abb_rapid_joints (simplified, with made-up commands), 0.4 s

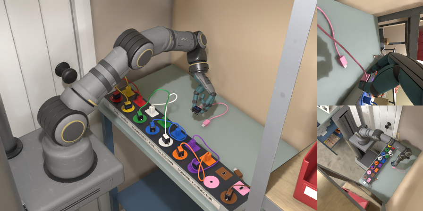R joints 0 56 14 64 -46 95 89, 506 -45 940, -53 -7 -84, 18 -98 -3, 11, tips 14 22 104, 13 53 105, 6 38 53. Torso joints 582. Base. Camera -251 -778 1838, 48 59 -65, 78 -62 1
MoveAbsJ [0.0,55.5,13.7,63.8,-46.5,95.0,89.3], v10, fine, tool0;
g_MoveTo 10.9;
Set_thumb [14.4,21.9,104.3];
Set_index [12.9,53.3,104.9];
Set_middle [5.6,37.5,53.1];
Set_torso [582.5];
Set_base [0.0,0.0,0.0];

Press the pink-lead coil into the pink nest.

MoveAbsJ [5.8,34.3,17.5,80.4,-45.4,82.9,80.5], v300, fine, tool0;
g_MoveTo 0.0;
Set_thumb [16.8,47.6,94.4];
Set_index [17.1,30.2,94.4];
Set_middle [5.6,37.1,53.4];
Set_base [-0.1,-0.2,0.0];
